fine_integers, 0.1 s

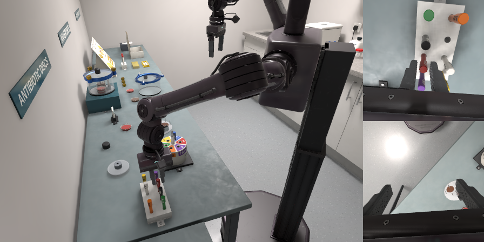R 374 -38 394, 0 0 -100, 0 100 0, 110. L 363 539 88, 0 -1 -100, 71 71 -1, 21. Base. Camera -9 1006 695, 42 -74 -53, -88 -47 -4
37428,-3766,39415,-1,-31399,27,11000,36320,53899,8843,-12022,-29011,117,2134,0,0,0

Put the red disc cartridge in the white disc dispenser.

37407,-3791,39409,-1,-31395,11,11000,36379,53832,8124,-12020,-29027,38,2082,0,2,0
